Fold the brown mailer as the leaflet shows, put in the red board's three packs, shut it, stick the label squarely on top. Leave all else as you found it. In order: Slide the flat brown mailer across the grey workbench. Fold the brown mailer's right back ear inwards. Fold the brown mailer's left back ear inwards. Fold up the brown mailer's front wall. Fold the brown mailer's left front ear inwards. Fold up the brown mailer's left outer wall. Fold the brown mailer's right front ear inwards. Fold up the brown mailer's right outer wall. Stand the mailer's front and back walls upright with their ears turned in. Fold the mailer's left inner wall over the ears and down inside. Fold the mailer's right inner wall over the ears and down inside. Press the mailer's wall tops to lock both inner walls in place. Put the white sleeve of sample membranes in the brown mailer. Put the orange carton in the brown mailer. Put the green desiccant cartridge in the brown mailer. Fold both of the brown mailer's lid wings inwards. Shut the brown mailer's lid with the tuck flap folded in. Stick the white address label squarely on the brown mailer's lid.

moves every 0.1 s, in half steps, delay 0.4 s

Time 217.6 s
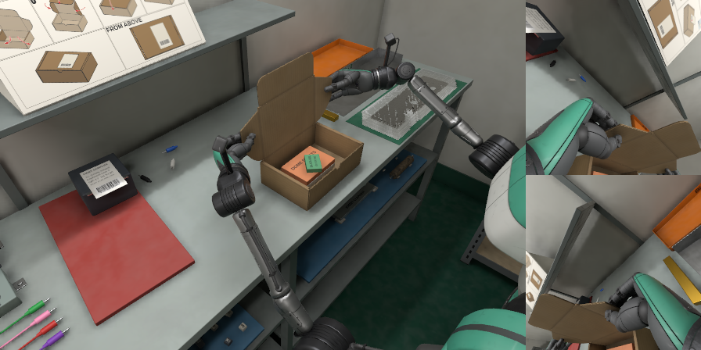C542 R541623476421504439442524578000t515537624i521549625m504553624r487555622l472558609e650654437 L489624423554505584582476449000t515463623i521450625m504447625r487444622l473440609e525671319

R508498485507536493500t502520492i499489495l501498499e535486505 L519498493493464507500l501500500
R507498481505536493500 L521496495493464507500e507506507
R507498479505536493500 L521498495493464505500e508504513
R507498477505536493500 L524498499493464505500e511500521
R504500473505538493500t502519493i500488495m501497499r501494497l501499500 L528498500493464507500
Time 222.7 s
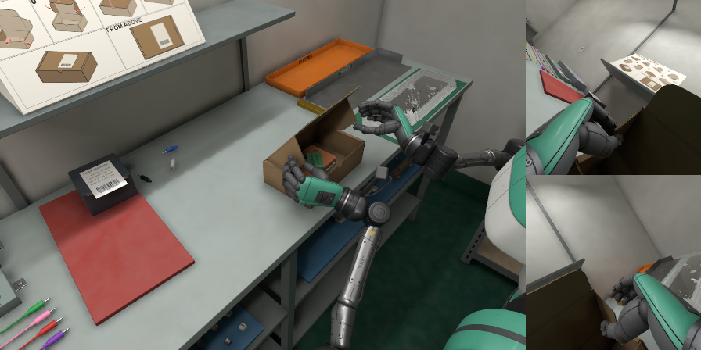C542 R561627447411521540531465588044t515518624i521576625m504576625r488576622l473579609e668657437 L516635413453496588584528546000t518462624i520448626m505450624r488448620l473441609e531683312

R487438492493484463500e458444502
R482440488493482465500e457444498
R478448487491482465500e450444493 Li496516493m499500500
R474450486493482467500e450444489
R469454484493480469500e449444485
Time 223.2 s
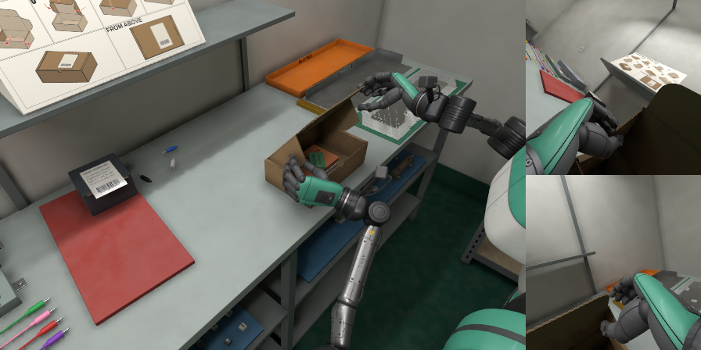C542 R559611445421553531511463592044t515518624i521576625m504576625r488576622l473579609e660643440 L516636414454497589585528545000t519464624i524449625m505452623r488448620l473441609e531683313

R467462485493478469500
R463468483493478469500 Lt495482493m501501499
R461472481495476468500
R457478482496476470500
R455486482498476470500
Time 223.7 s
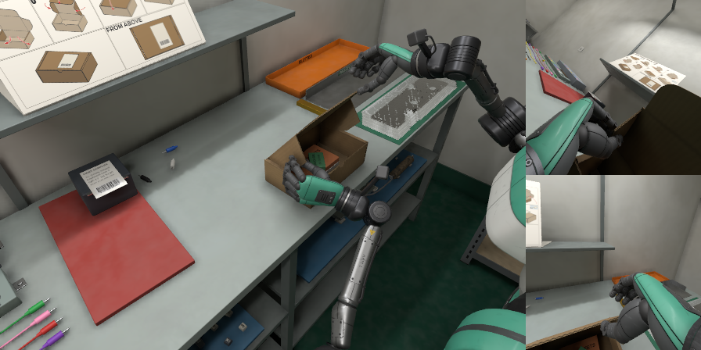C542 R553598441437577514484470594044t515518624i521576625m504576625r488576622l473579609e647627438 L516635414454496589585529545000t517464624i519449625m504452623r488448620l473441609e531683313

R453492483498476470500
R451500481498476470500 Lt494482493
R447508481500476472500e459454451
R445514484502476471500e458452446
R444518488502476471500e452462434
